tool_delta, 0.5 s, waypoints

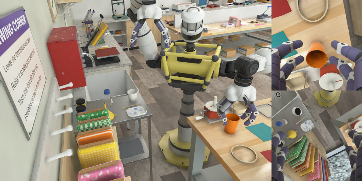R 72 372 1273, 0 100 0, 96 0 -29, 202, tips 29 -117 235, 29 116 235, -29 116 235, -29 -116 235. L 532 753 926, 1 100 0, -99 1 12, 90, tips 29 58 235, 29 -58 235, -29 -58 235, -29 58 235. Camera 1768, -3 49 87, 100 6 0

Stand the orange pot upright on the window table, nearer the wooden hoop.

R500500500 L500501527500500500470t500484488i500513494m500513494r500487494
